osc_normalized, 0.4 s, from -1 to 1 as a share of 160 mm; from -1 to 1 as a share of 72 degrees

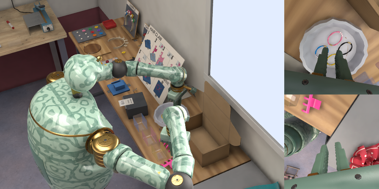R 351 -287 223, -1 0 -100, 62 -79 -1, 16. L 603 67 90, -2 0 -100, -92 -39 1, 16. Base. Camera -261 -1221 1479, 35 68 -64, 85 -51 -8

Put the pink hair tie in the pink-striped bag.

[0.000, 0.000, 0.000, 0.000, 0.000, 0.000, 0.71, 0.018, 0.007, -0.055, 0.005, 0.001, -0.022, 0.71, 0.000, 0.000, 0.000]
